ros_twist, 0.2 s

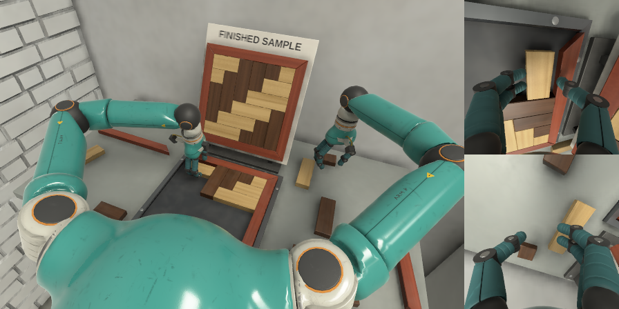R 569 -328 77, 0 0 -100, -29 96 0, 49, tips 0 -34 145, 12 33 147, -12 33 147. L 499 96 38, 23 -4 -97, 96 -17 24, 48, tips 0 33 145, 12 -32 146, -12 -33 147. Base. Camera -137 -122 680, 74 13 -66, 20 -98 3

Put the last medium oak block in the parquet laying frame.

right_twist: {linear: {x: 0.000, y: 0.000, z: 0.000}, angular: {x: 0.00, y: 0.00, z: 0.00}}
right_gripper: {position: 0.049}
right_thumb: {thumb_x: 0.000, thumb_y: 0.000, thumb_z: 0.000}
right_index: {index_x: 0.000, index_y: 0.000, index_z: 0.000}
right_middle: {middle_x: 0.000, middle_y: 0.000, middle_z: 0.000}
left_twist: {linear: {x: 0.046, y: -0.009, z: -0.008}, angular: {x: 0.02, y: 0.00, z: 0.00}}
left_gripper: {position: 0.049}
left_thumb: {thumb_x: 0.000, thumb_y: 0.000, thumb_z: 0.000}
left_index: {index_x: 0.000, index_y: 0.000, index_z: 0.000}
left_middle: {middle_x: 0.000, middle_y: 0.000, middle_z: 0.000}
cmd_vel: {linear: {x: 0.000, y: 0.000}, angular: {z: 0.00}}
